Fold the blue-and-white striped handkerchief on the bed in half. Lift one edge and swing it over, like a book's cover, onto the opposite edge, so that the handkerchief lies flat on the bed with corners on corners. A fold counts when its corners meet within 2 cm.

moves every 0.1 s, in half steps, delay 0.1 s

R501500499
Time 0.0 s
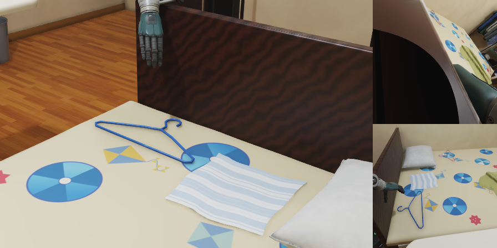C526 R478640655501600499514499401096t515488623i521606624m504606625r487607622l472604602e435600752

R490476484
R473442462
R464414449
R464402449
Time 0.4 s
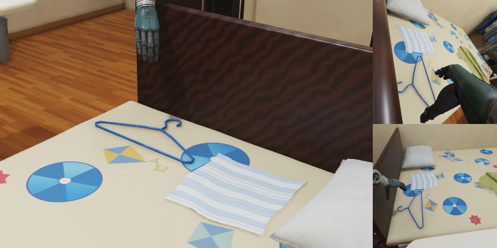C526 R474632650501600499514499401096t515488623i521606624m504606625r487607622l472604602e432598747

R469396455
R473392462
R485418476
R496462490
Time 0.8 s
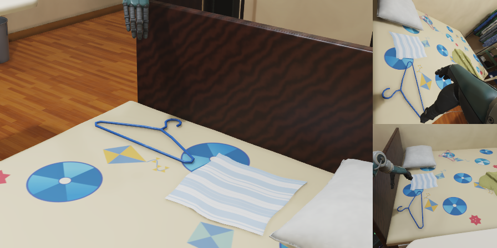C526 R467610641500600499514499401096t515488623i521606624m504606625r487607622l472604602e424591733

R501492499
hold
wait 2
R503502497499500499500
R506502492
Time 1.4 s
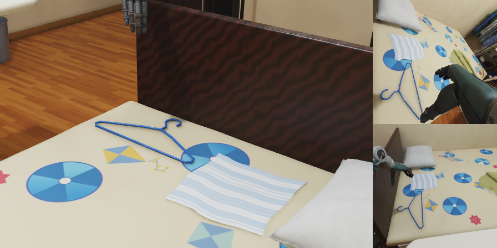C526 R467608640501600499514499401096t515488623i521606624m504606625r487607622l472604602e423589730

R507504484497502497500
R509506477494502497500
R513510473493500496500
R516510468492500494500e502508484
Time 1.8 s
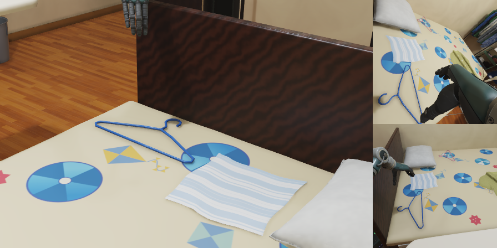C526 R468609636503600497514497401096t515488623i521606624m504606625r487607622l472604602e422589729

R517512463492502494500e502510482
R519514456492502494500e500506475
R522516453490500493500e502504473
R523518452489500494500e502506473
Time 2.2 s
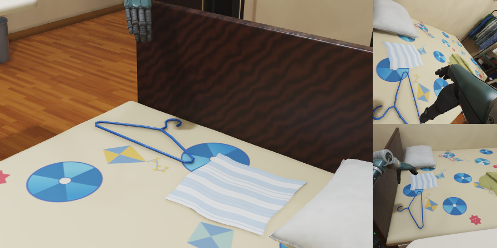C526 R472612627507599491513490401096t515488623i521606624m504606625r487607622l472604602e422589724

R523520452487498496500e500502472
R524522451486498494500e500498472
R523526449486498494500e500494469
R523526449487498496500e499496470
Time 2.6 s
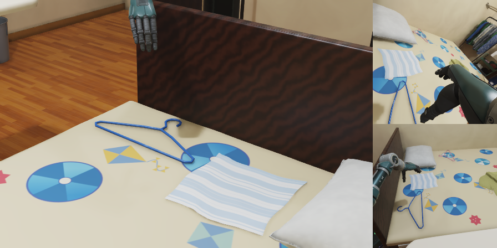C526 R477617616511598483513481403096t515488623i521606624m504606625r487607622l472604602e422589717

R523528452487496498500e500494466
R522532456486494500500e499490470
R517534461486492500500e497484472
R513536465486492500500e496478473
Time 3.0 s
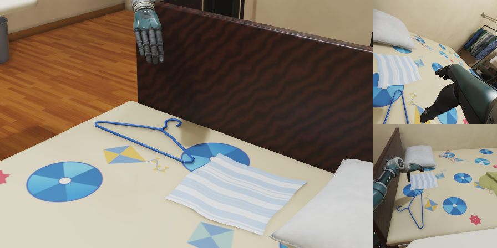C526 R481624606513596474516472405096t515488623i521606624m504606625r487607622l472604602e422587709

R507538470487490501500e496474473
R503540477489490503500e497478477
R497542483490488504500e496474479
R492544489491486506500e496472479
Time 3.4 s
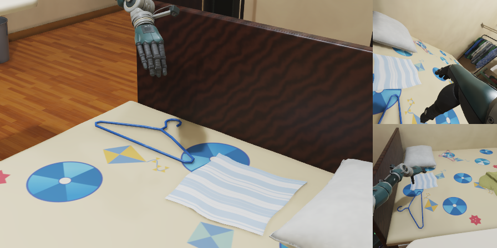C526 R482632599514593467523465409096t515488623i521606624m504606625r487607622l472604602e421583704

R484544496494486506500e494470483
R479544504496486507500e494470489
R473544513499484507500e494470491
R467546518501484507500e494470494
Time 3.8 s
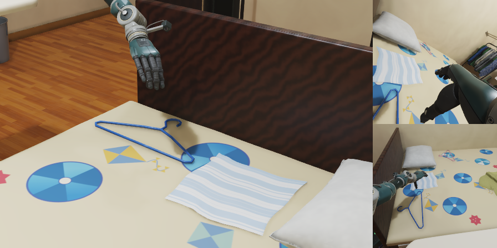C526 R478641598513593465534463414096t515488623i521606624m504606625r487607622l472604602e420577700

R462546524503484506500e496474496
R457544531504486507500e496476499
R454542536507486507500
R454538539507486507500
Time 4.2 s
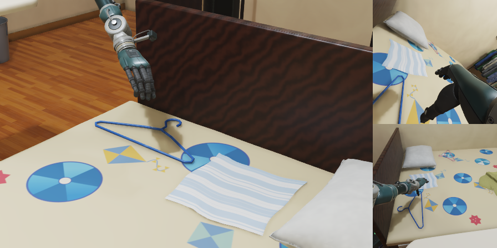C526 R469653604513594470547467418096t515488623i521606624m504606625r487607622l472604602e419570699

R453536541508488506500
R454536545511490506500
R456530544510490504500
R457526545510490504500
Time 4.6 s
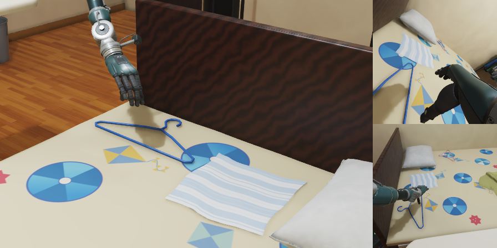C526 R460659612511596476554474420096t515488623i521606624m504606625r487607622l472604602e418567700

R462524544511492503500
R467518538511494503500
R471516534508496503500
R477512528506496503500
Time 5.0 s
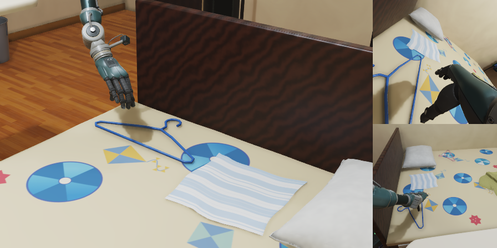C526 R452664620510598484559481421096t515488623i521606624m504606625r487607622l472604602e418564702

R483510523504496501500
R489506517504498501500
R493502510
hold
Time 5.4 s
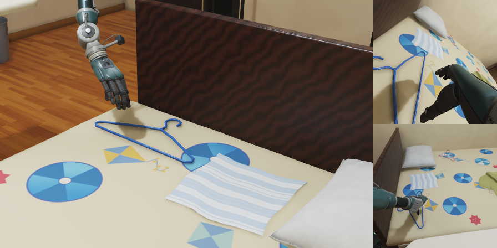C526 R448667625510599487560484422096t515488623i521606624m504606625r487607622l472604602e417563703

R501498501
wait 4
R501496501
hold
hold
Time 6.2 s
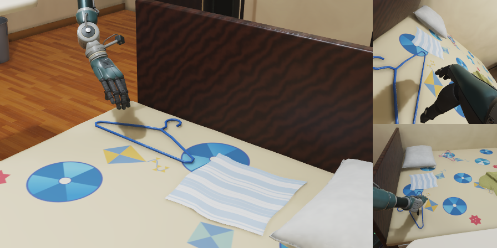C526 R448666625510599487560484422096t515488623i521606624m504606625r487607622l472604602e417563703

hold
R500536503
R497572506
R497592508
R496586507500500500500
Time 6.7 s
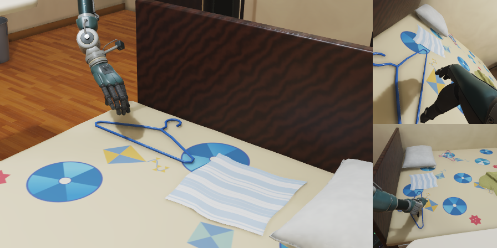C526 R448676625510599488560484422096t515488623i521606624m504606625r487607622l472604602e419571699

R499564507
R501536504
R501518501
R501512501
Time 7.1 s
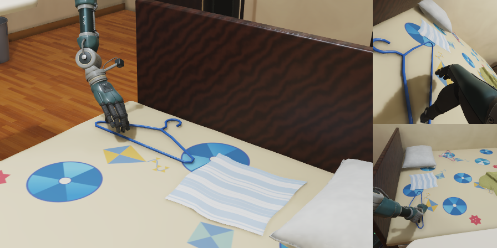C526 R447688626510599488560484422096t515488623i521606624m504606625r487607622l472604602e421578697

hold
R501500501
hold
hold
R476498513
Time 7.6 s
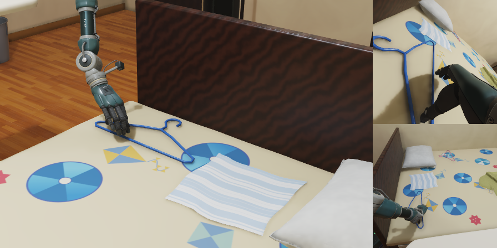C526 R447690626510599488560484422096t515488623i521606624m504606625r487607622l472604602e422580697

R453498529
R443498553500508500500
R450498569500514500500
R450498577500518500500
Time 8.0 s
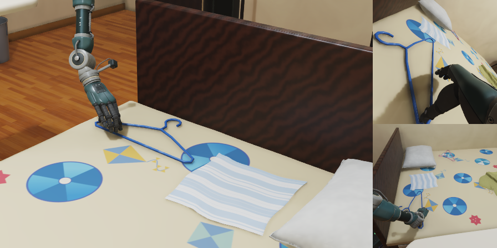C526 R438690634510599488557484420096t515488623i521606624m504606625r487607622l472604602e420576702

R451498579499520501500
R451498579499520501500
R453498577500518500500
R451498576500518500500
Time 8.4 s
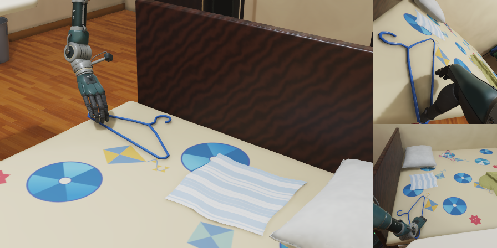C526 R429690648507599486547484413096t515488623i521606624m504606625r487607622l472604602e418571706

R453498577500518500500
R451498579500518500500
R456496572500518500500
R474482542500512500500
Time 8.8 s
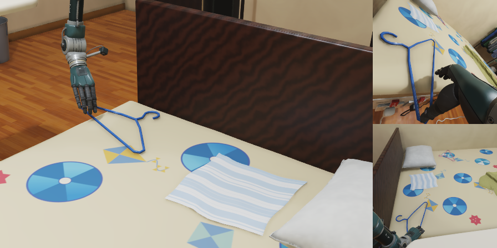C526 R416690666506599485533484407096t515488623i521606624m504606625r487607622l472604602e417567709

R496464510501504501500
R510440485503500503500
R519426473506500503500
R529432458507500501500
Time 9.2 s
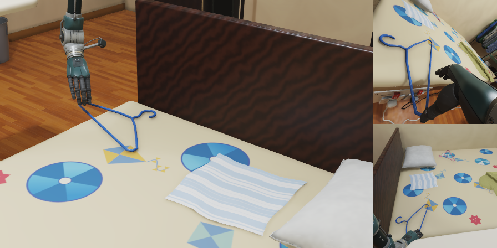C526 R415680668504599486530486406096t515488623i521606624m504606625r487607622l472604602e416555707

R539448442506500500500
R544460431504500501500
R543468432506500503500
R529480458
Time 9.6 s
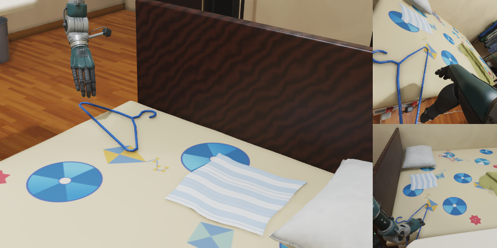C526 R423670655503600491530490405096t515488623i521606624m504606625r487607622l472604602e417546706

R511492486
hold
hold
hold
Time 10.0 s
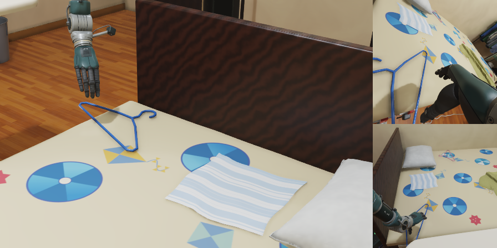C526 R425668652503600492530492405096t515488623i521606624m504606625r487607622l472604602e417546706

hold
hold
R504500501
hold
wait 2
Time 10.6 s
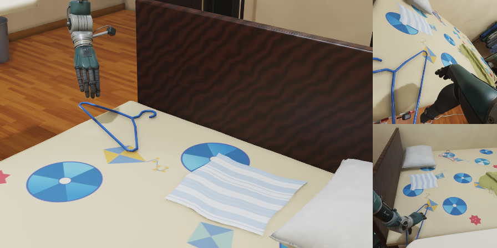C526 R426669652503600492530491405096t515488623i521606624m504606625r487607622l472604602e417546706

hold
R503500503501500499500
R507502501503502497500
R511506503503504497500e497512508
R518508504504504496500e497516508
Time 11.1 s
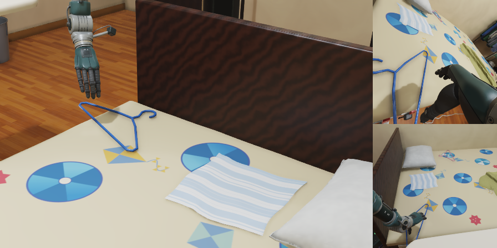C526 R426669652504600493529492405096t515488623i521606624m504606625r487607622l472604602e417546706

R523510503506504492500e497518508
R528512503509506492500e497520508
R534514500509506492500e497520508
R538516499510506490500e499520501
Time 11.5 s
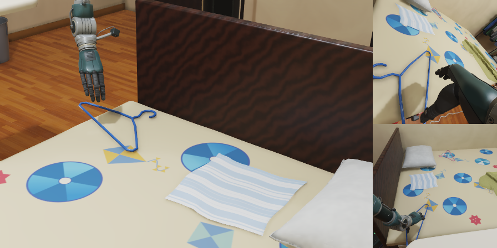C526 R431672653509600498526496403096t515488623i521606624m504606625r487607622l472604602e416549708

R541516499511508489500e499524499
R545516497513508490500e497528500
R550514490511508492500e500528497
R555514488511508492500e500530492
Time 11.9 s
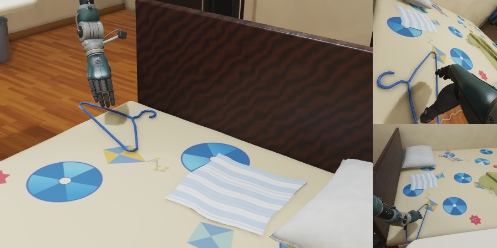C526 R440675652517598506521502402096t515488623i521606624m504606625r487607622l472604602e416554708

R555512485513506493500
R557510481513506493500
R557506475511506494500
R558504471510506496500
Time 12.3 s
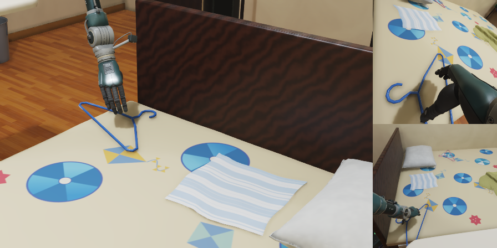C526 R451678648523596514516510402096t515488623i521606624m504606625r487607622l472604602e416560707

R557498466508506500500e506526477
R551494464507506504500e507518468
R544486456504506504500e509508460
R541482454503506506500e510502456
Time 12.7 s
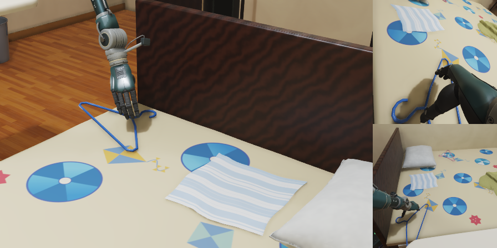C526 R462677641523596519512517402096t515488623i521606624m504606625r487607622l472604602e418565702

R537474447500508508500e510496459
R529472446497508511500e512498460
R523470449497508511500e510492465
R519464448494508511500e512492466
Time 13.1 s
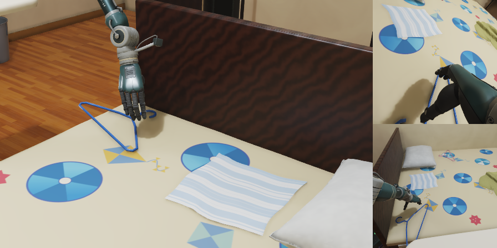C526 R469672629517597518505517402096t515488623i521606624m504606625r487607622l472604602e421564692

R512462449493510513500e510488470
R507460451490510513500e512486469
R505460453489510511500e512480469
R503460455489508511500e509482477
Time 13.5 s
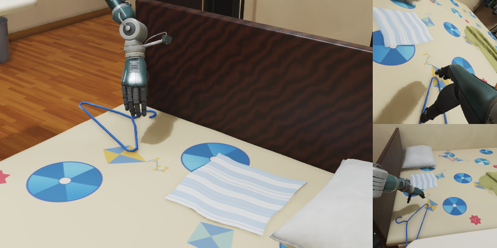C526 R470664618509599510496511401096t515488623i521606624m504606625r487607622l472604602e423561685

R499460459489508511500e507484482
R499462465490508510500e507482482
R499464470490508507500e506484486
R499470476491506506500e503484489
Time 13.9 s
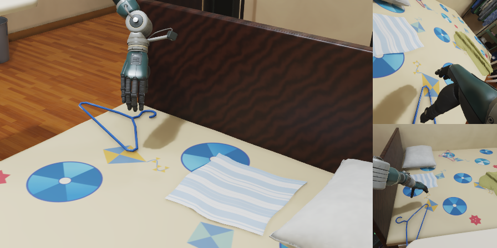C526 R469656609503600502490503401096t515488623i521606624m504606625r487607622l472604602e424557682

R497476483491504506500e503490492
R499482487e503492494
R500490494497502503500e503496497
R500494497e503500497
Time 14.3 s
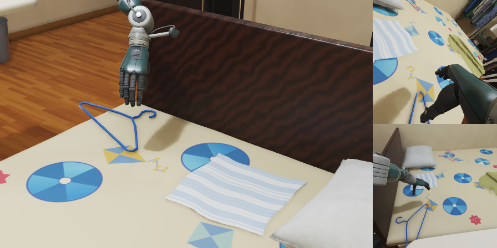C526 R469652606500600498488498401096t515488623i521606624m504606625r487607622l472604602e425555681

Re501502499
hold
hold
R530514479500502500500
R561530457500506500500
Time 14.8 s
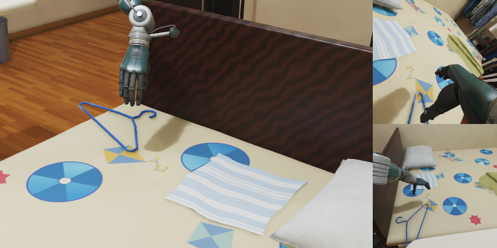C526 R469652606500600498487498401096t515488623i521606624m504606625r487607622l472604602e425556681

R580540444500506500500
R578538445500508500500e553562437
R575536448499508501500
R571538450500508500500
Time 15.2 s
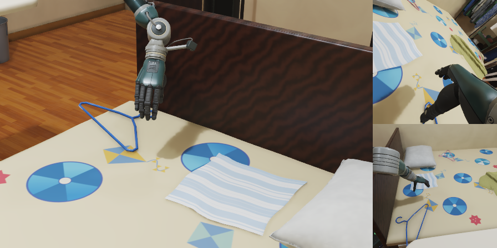C526 R483659595500600499483499401096t515488623i521606624m504606625r487607622l472604602e436562664

R575536445497506500500
R575540445497506500500
R574540447499506501500
R572542448500506500500e594540453
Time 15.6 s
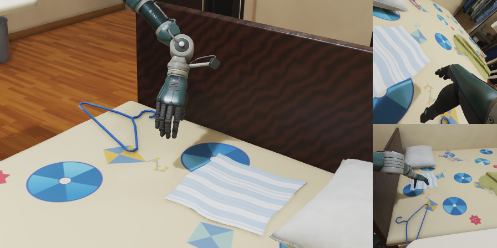C526 R500669582500600498477498403096t515488623i521606624m504606625r487607622l472604602e456574650

R570548451500506500500e595542462
R565554452497506500500e598550471
R558564459497508500500
R548568466
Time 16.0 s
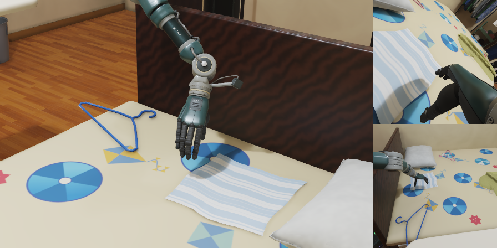C526 R513679573500600499473499404096t515488623i521606624m504606625r487607622l472604602e471581644

R527556482499504501500
R509536494
R500520500
R499514501
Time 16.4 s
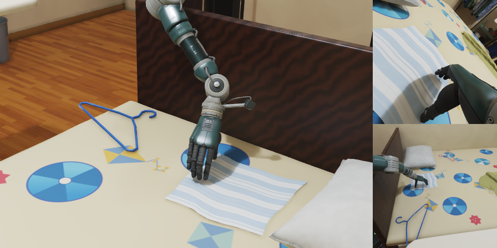C526 R520691568499600499470499405096t515488623i521606624m504606625r487607622l472604602e486591644

hold
hold
hold
hold
hold
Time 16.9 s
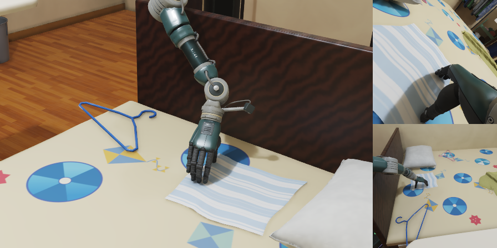C526 R519693568499600498470498405096t515488623i521606624m504606625r487607622l472604602e487593645

hold
hold
R499496501
hold
R501498501
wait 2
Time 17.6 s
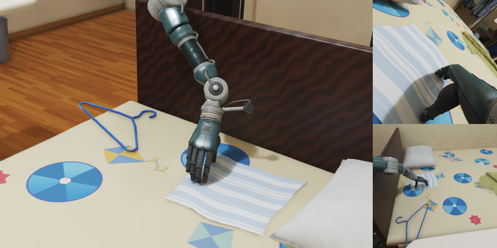C526 R519692568499600498470498405096t515488623i521606624m504606625r487607622l472604602e487593645

R500502503
R499506504
R494506511
R489504523
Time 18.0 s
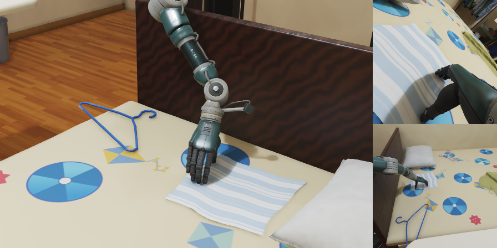C526 R519693568499600498470498405096t515488623i521606624m504606625r487607622l472604602e487593645

R478502541500500500500e460488503
R470502555e445484507
R466502562e441486511
R466502562t498499499
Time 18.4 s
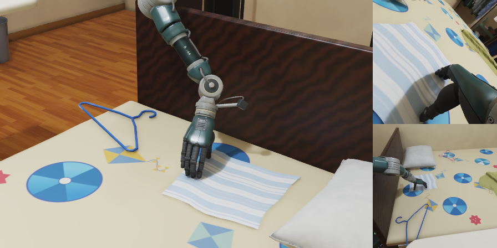C526 R515693576500600498470498405096t517488623i521606624m504606625r487607622l472604602e479591645

R466502562t497499499
R464502563
R466502562
R466502562t498499500e453492521
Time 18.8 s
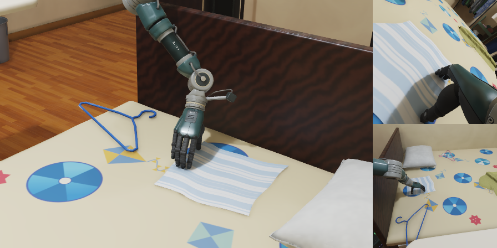C526 R507693589500600498470498405096t515488623i521606624m504606625r487607622l472604602e467589649

R466500562e456490521
R466500562e456492524
R466502562e456494527
R470500558t501500500e462498527
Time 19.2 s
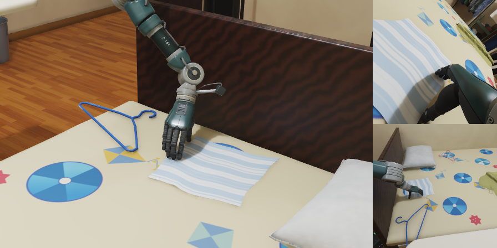C526 R499693602500600498470498405096t513487623i521606624m504607625r487607622l472604602e455587655

R481500538e476494515
Rt501500500e491498506
hold
hold
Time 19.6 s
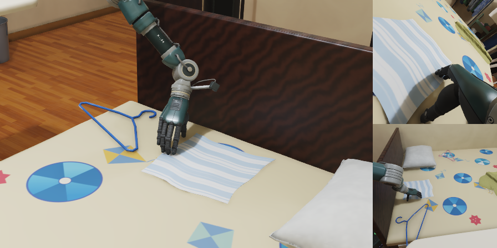C526 R497693607499600498470498405096t515487623i521606624m504607625r487607622l472604602e452586657

R501490499m500499500
R506482489m500498500
R516482465m500499500
R524492445
